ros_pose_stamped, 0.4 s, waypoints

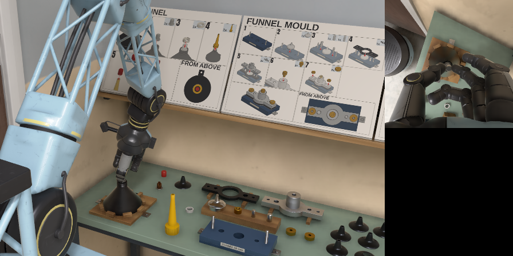R 657 234 951, 1 33 -94, 93 35 14, 12, tips 0 -19 176, 30 39 178, 0 16 179, -30 -25 119. Camera -384 -530 1607, 83 42 -37, 46 -88 3
pose: {position: {x: 0.6568, y: 0.2342, z: 0.9510}, orientation: {x: -0.550, y: -0.818, z: -0.143, w: 0.087}}
gripper: {position: 0.0121}
thumb: {thumb_x: 0.0000, thumb_y: -0.0191, thumb_z: 0.1765}
index: {index_x: 0.0303, index_y: 0.0387, index_z: 0.1780}
middle: {middle_x: 0.0000, middle_y: 0.0162, middle_z: 0.1787}
ring: {ring_x: -0.0303, ring_y: -0.0253, ring_z: 0.1191}

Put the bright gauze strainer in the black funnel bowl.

pose: {position: {x: 0.6562, y: 0.2346, z: 0.9407}, orientation: {x: -0.550, y: -0.818, z: -0.143, w: 0.087}}
gripper: {position: 0.0000}
thumb: {thumb_x: 0.0000, thumb_y: -0.0154, thumb_z: 0.1752}
index: {index_x: 0.0303, index_y: 0.0384, index_z: 0.1779}
middle: {middle_x: 0.0000, middle_y: 0.0105, middle_z: 0.1766}
ring: {ring_x: -0.0303, ring_y: -0.0251, ring_z: 0.1194}
